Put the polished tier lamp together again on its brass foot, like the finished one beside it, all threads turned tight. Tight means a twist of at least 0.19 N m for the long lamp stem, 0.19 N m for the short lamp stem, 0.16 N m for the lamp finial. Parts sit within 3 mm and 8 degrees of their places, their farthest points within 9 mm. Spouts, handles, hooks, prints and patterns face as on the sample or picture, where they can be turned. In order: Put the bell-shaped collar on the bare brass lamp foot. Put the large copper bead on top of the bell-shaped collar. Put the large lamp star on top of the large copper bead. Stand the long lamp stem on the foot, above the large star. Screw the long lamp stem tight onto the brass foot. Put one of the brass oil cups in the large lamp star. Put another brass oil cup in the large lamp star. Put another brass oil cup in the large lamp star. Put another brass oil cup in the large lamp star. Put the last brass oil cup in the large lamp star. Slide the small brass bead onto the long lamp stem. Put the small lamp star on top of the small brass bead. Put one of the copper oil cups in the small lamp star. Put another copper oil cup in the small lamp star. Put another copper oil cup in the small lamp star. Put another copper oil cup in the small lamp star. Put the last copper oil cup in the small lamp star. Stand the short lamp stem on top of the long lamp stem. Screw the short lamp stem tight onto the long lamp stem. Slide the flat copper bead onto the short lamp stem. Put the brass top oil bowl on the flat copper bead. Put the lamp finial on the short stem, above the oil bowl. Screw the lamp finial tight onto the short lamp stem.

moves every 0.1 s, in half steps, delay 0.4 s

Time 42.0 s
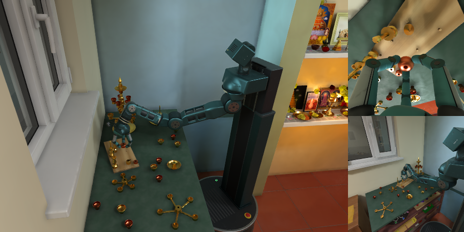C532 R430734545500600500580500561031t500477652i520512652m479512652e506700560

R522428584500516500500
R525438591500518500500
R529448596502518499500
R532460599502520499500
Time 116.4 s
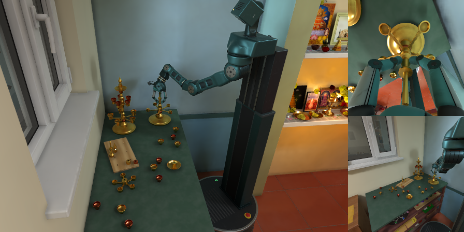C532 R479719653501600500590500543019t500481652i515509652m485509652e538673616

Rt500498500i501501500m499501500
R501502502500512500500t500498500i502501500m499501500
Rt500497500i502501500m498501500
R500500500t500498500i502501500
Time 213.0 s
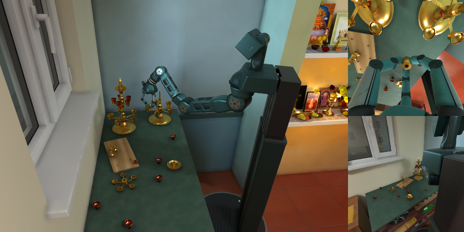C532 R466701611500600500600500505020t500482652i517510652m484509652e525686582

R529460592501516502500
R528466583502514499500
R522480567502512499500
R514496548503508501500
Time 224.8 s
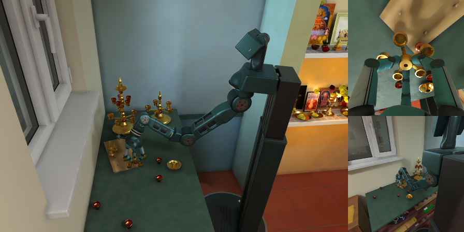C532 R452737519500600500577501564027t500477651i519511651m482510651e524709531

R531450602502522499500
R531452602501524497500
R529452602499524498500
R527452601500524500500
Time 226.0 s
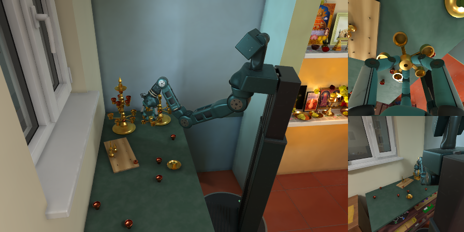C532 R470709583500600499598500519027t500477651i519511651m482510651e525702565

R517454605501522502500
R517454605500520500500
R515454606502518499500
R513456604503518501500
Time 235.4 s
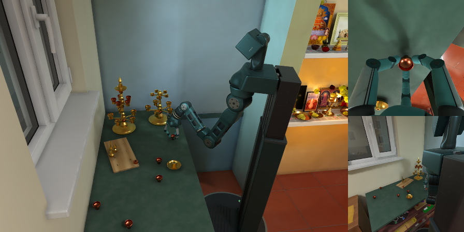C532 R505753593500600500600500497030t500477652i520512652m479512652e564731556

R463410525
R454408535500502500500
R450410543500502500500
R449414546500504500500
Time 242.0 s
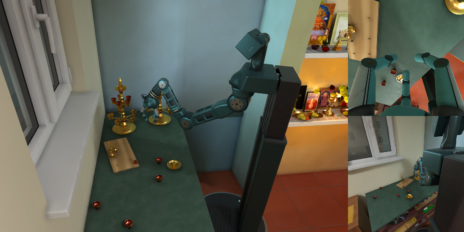C532 R470712576500600500598500520044t500469652i527515653m474515652e526705562

R533554408499478498500
R532554412497478499500
R532552421498478501500
R526548440500484500500
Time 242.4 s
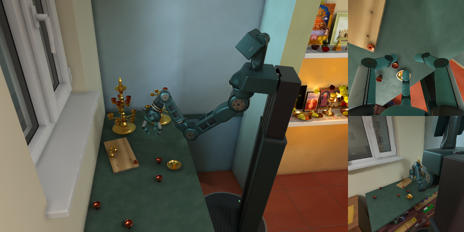C532 R475723555500600500593500536044t500469652i527515653m474515652e532715550

R519544460500490500500
R509538479499494498500
R503530492
R500516500
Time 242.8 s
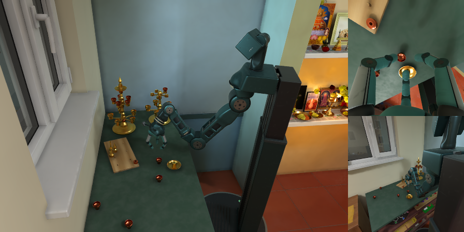C532 R482734537500600500586500550044t500469652i527515653m474515652e542724541

hold
hold
hold
hold
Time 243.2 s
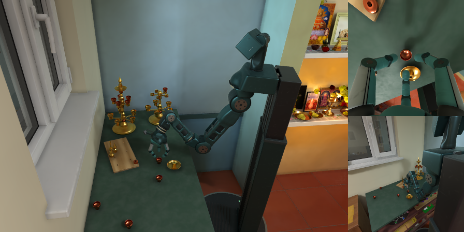C532 R484742531501600500584499555044t500469652i527515653m474515652e548728538

R501514502
R501528502499500503500
R500536500
R500536500t500503500i497498500m502499500
R500532500t500505500i495497500m507496500
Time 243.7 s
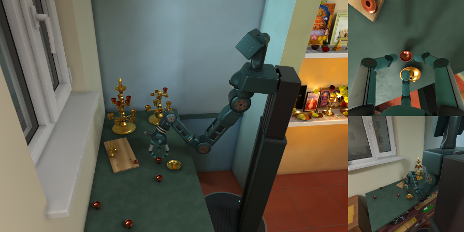C532 R484743532501600500584499555044t500469652i527515653m474515652e548728538

R500524500m504498500
R500514500t500505500i495497500m504498500
Rt500505500i495497500m504498500
Rt500502500i498499500m501499500
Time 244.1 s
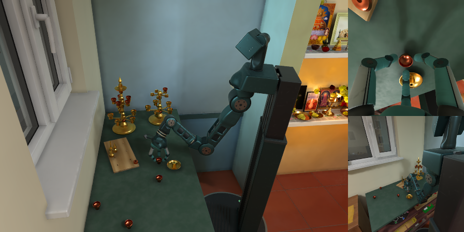C532 R484750532500600500584500555042t500471652i526515653m475515652e553730538

Rt500502499i496497498m504498498
Rt500506497i491495495m508495496
Rt500508496i489494494m511494495
hold
hold
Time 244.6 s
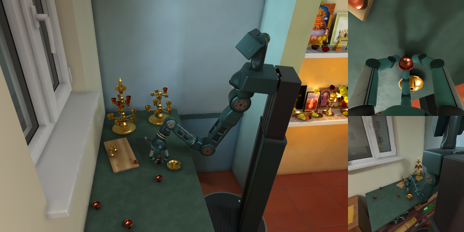C532 R484753532500600500584501555032t500476653i521512653m479512653e555731538

R499482503
R495464510
R486448529500504500500
R478442547499508498500
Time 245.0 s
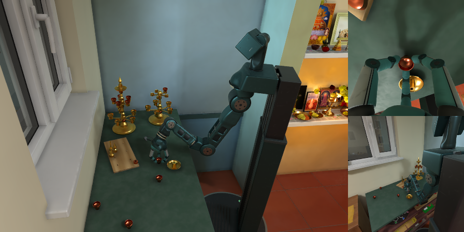C532 R484753532500600500584501555030t500477652i520512652m480512652e555731538

R470436567500510500500
R468436579500512500500
R469438585500514500500
R470440587502514499500
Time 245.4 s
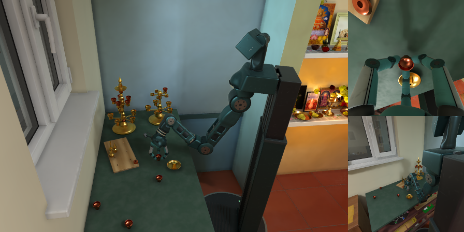C532 R483746534499600500584501554030t500477652i520512652m480511652e550729539

R475440589502512499500
R478442592500512500500
R483444595500512500500
R487444593500512500500
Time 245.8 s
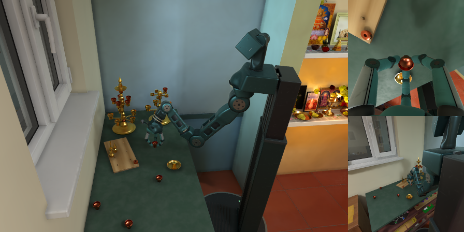C532 R476733550500600499589501546030t500477652i520512652m480511652e539721547

R491444594501512502500
R495446597503512501500
R502446598502512499500
R505446597500512500500
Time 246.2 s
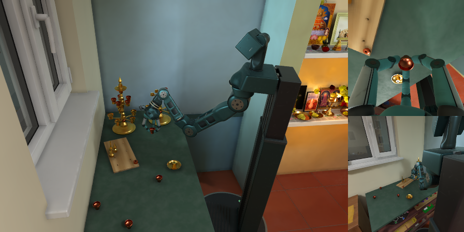C532 R471721569500600499592500538030t500477652i520512652m480511652e530711559

R512448596501512502500
R516450597501512502500
R523452596500512500500
R527454597500510500500
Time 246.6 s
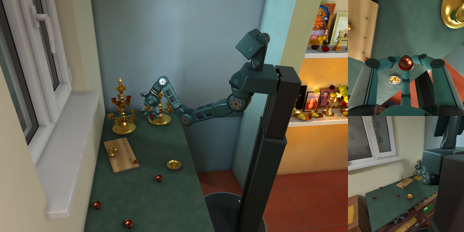C532 R470710589500600500595500530030t500477652i520512652m480511652e526700571

R533456595503510501500
R536458593503512501500
R543460593500512500500
R546464591500512500500
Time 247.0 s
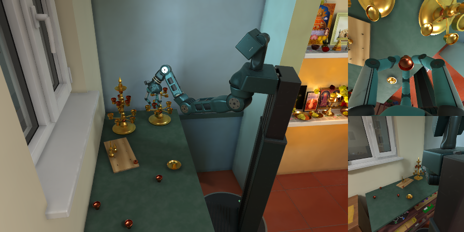C532 R473699610500600499598501522030t500477652i520512652m480511652e527688584

R548472584500512500500
R544482575503510501500
R534500555503508501500
R523516536
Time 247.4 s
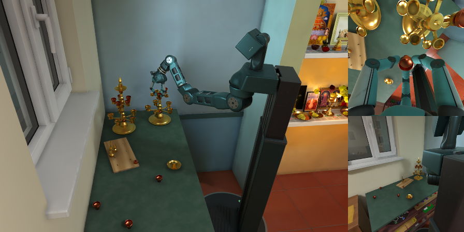C532 R481691630499600499599501514030t500477652i520512652m480511652e532676596

R511524517
R504524505
R499516498
hold
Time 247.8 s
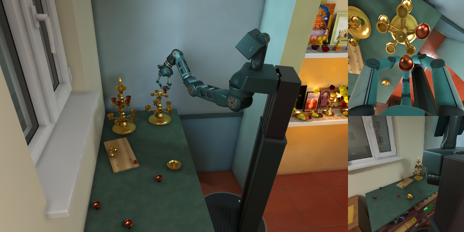C532 R490687645499600500600501506030t500477652i520512652m480511652e539669603

hold
hold
hold
R499508498497500499500
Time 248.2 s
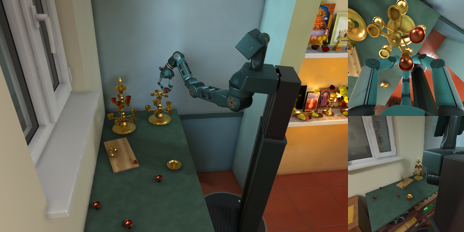C532 R491692648499600500600501506030t500477652i520512652m480511652e540671604

R499516498
R499520498499500498500
R499520498t500505498i493495497m507496497
R499518498t500502499i498498499m503498499
R500516500t500499500i501500500m499500500
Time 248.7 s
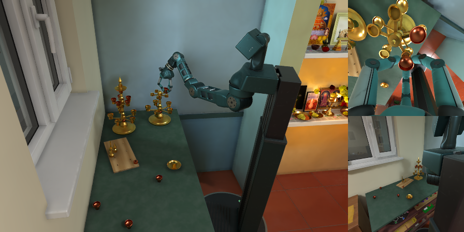C532 R491693647499600499600501506030t500477652i520512652m480511652e540671604

R500508500t500499500i501501500m499501500
Rt500498500i501501500m498501500
Rt500498500i502501500m498501500
Rt500496500i503502500m497502500
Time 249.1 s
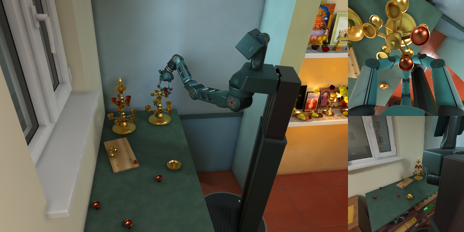C532 R491697647500600499600500506031t500476652i521512652m480512652e540674603

Ri504502500m496502500
Rt500497500
hold
Rt500499500i501501500
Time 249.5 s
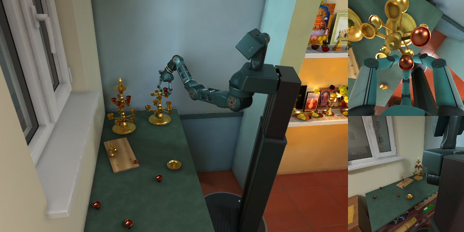C532 R491698647500600499600500506036t500474652i523513652m478513652e540675603

R500498500m499501500
R500484500
R499470496
R488470481500498500500
R477480462500496500500t500499500
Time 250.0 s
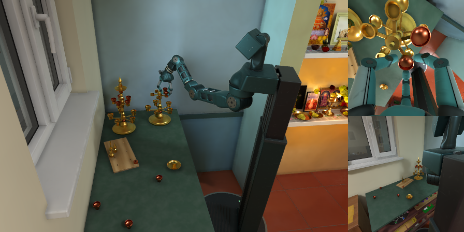C532 R491698647500600499600500506043t500470652i526515652m474515652e540675603

R463490439500492500500
R454496419501488502500
R448500406501486502500
R449502402501486502500
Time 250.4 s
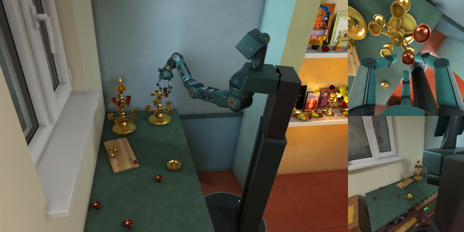C532 R489693645500600499600500507044t500470652i526515652m473515652e539672603

R452502399501486502500
R453504396501486502500
R455506395500484500500
R457506395501484502500
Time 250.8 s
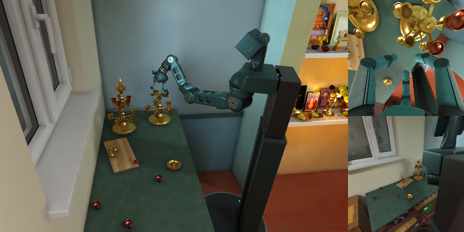C532 R480692628499600500599501515045t500469652i526515652m473515652e533677596

R461506395499484503500
R465506393499484503500
R467506393499484503500
R469506392501484502500
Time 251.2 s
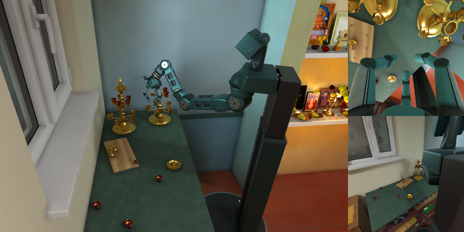C532 R470693606498600501597502526045t500469652i526515652m473515652e525683585

R473508392501484502500
R474508390499484503500
R479508390499484503500
R481510390499482503500
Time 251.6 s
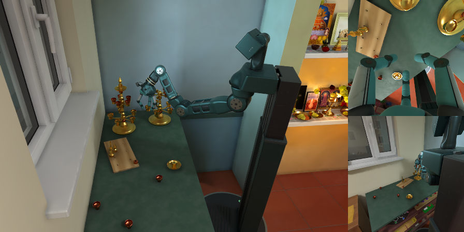C532 R463694583496600501593504537045t500469652i526515652m473515652e519688572

R485510390499482503500
R487508389500484500500
R491510388500484500500
R492510387499484503500
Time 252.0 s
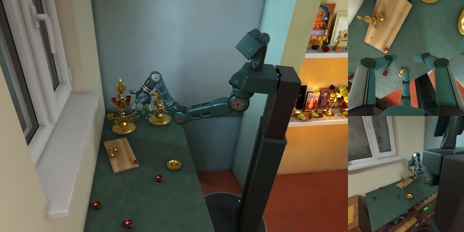C532 R458696560494600500588505548045t500469652i526515652m473515652e515691559

R497510387499484503500
R499510389499482503500
R503512387499482503500
R504512389499484503500
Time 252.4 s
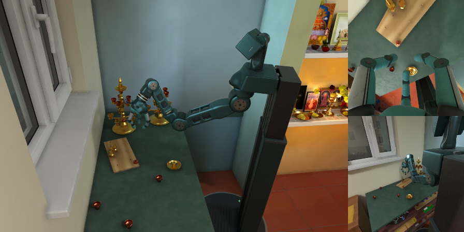C532 R456698537493600500581505558045t500469652i526515652m473515652e513693545

R507512390499484503500
R510512389499484503500
R514512392499484503500
R514514398496486501500
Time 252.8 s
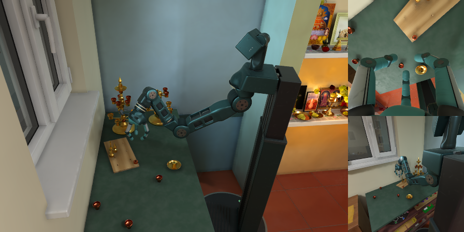C532 R456700513492600498573507568045t500469652i526515652m473515652e514695531

R515514411498488501500
R512512427499490503500
R508512450
R505512470498496501500
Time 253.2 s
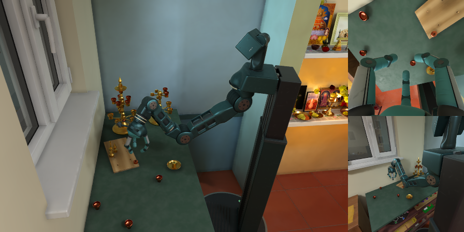C532 R458703490490599497565509576045t500469652i526515652m473515652e517696518

R503506486
hold
R501500502
hold
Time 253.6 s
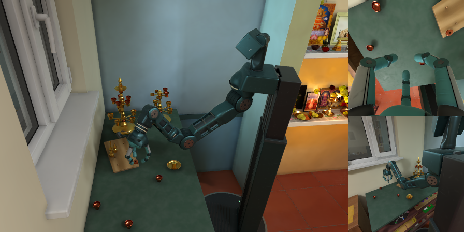C532 R460706476490599496560510579045t500469652i526515652m473515652e520697509

hold
R500508500e500508500
R500520500e500522500
R500536500e500536500
R500546500e503544501
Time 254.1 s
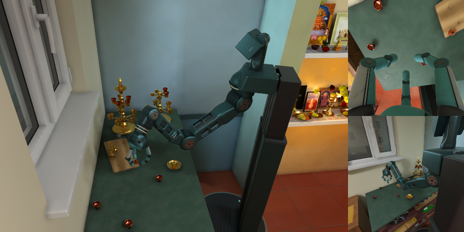C532 R461706475490599495559510580045t500469652i526515652m473515652e520698509

R500550500e503546501
R500548500e503546501
R500544500e500544500
R500542500e500542500
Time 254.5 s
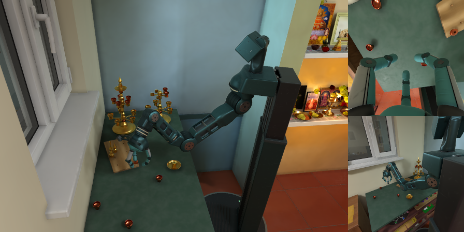C532 R461710475490599495560510580045t500469652i526515652m473515652e520702509

R500540500e500540500
R500538500e500538500
R500536500e498538501
R500540500e500540500
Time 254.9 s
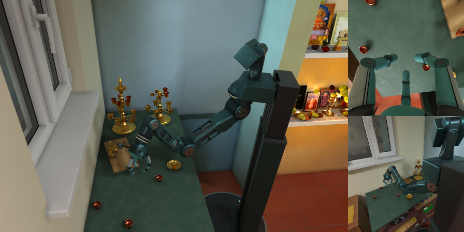C532 R461721475490599495560510580045t500469652i526515652m473515652e521712509

R500538500e500540500
R501534502e497538499
R501522502e495530498
R500510500
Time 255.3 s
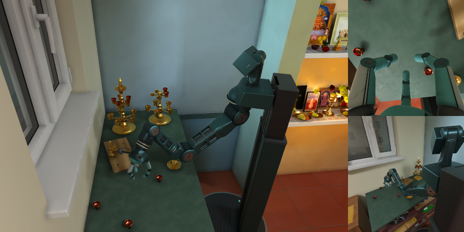C532 R461729475490599495560510580045t500469652i526515652m473515652e521720509

hold
R500500500
hold
hold
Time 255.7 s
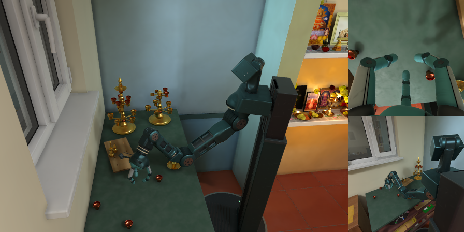C532 R461736475490599495560510580045t500469652i526515652m473515652e520728509

R499492487500498500500
R497484469500496500500
R494484440501492502500
R493490415499490503500
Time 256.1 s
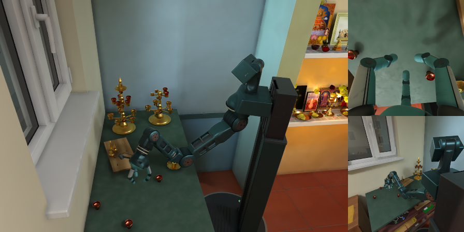C532 R461736475490599495560510580045t500469652i526515652m473515652e520728509

R492496398499488503500
R489500390498488501500
R489506388498490501500
R489510390499490503500
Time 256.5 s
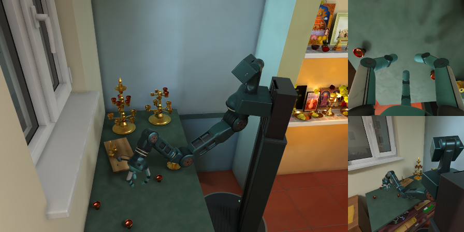C532 R460734466490599495556510582045t500469652i526515652m473515652e519724505

R492514398499490503500
R492518407497492503500
R494524429
R494530453497498503500
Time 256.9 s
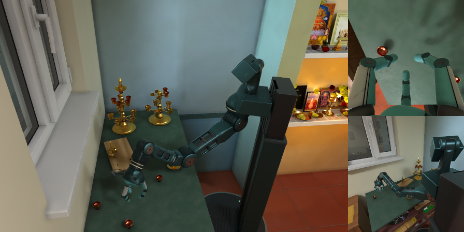C532 R458734443490599494550510586045t500469652i526515652m473515652e520714494

R495530476
R497526493498498501500
R500516500
R501506502500500500500
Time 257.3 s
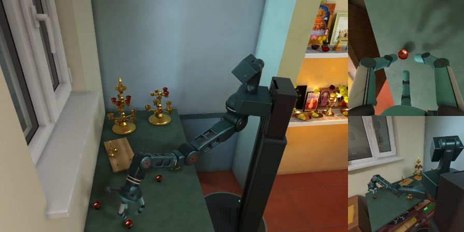C532 R457738426489599493545511588045t500469652i526515652m473515652e521702485

hold
hold
hold
hold
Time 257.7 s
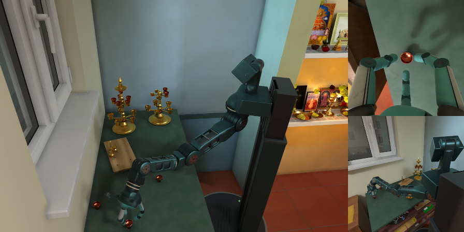C532 R457743424489599492544512589045t500469652i526515652m473515652e522702484

hold
R499500503
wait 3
R500514500
R499528498
R499538498
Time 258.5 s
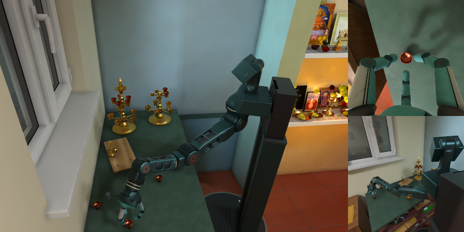C532 R456743424489599492544512589045t500469652i526515652m473515652e522702484

R500536500t500501500i498499500m502499500
R500532500t500507500i496498500m507496500
R500524500t500510500m509495500
Rt500506500i496498500m504498500
R500504500t500501500i496498500
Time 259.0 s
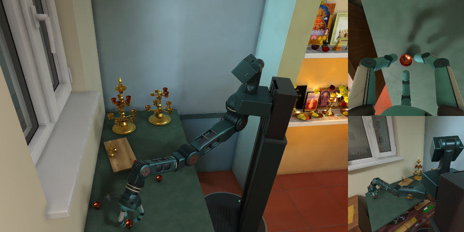C532 R456748424489599492544512589045t500469652i526515652m473515652e522703484

Rt500498500i496498500m499500500
Rt500501499i499499499m502499499
Rt500506499i496497498m507496498
Rt500506498i495497497m507496497
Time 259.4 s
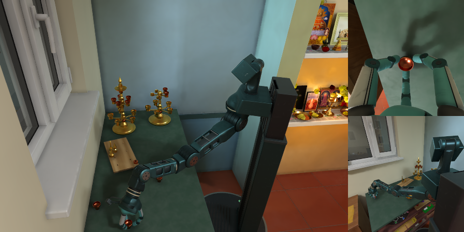C532 R456753424489599492544512589033t500476652i523513652m479512653e522705485

Rt500506498i494496497m508496497
Ri493496497
R501498502m508496497
R498488507
R496476519500502500500
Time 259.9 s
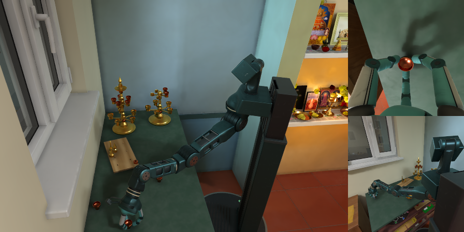C532 R456753424489599492544512589031t500476652i521512652m480512652e522705485

R491466542500506500500
R488466567500508500500
R483464588500510500500t500507497i493496497m509495496
R484464601500512500500t500508497i492495497m510495496
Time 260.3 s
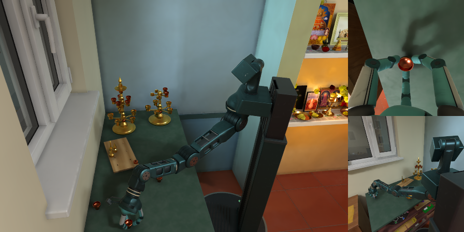C532 R456752425489599492544512589030t500476652i520512652m480512652e522706485

R484462607500514500500i491495496m511494495
R486464606500514500500t500508497m511494495
R486464606502516499500i491495496m511494495
R488466608501516497500m511495495
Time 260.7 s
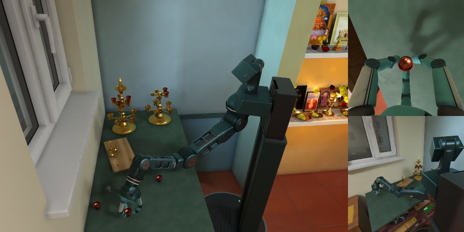C532 R454745437488599492549513586030t500476652i520512652m480512652e521713491

R491466609501516497500
R491466609500516500500
R493466608500516500500
R495468607502516499500
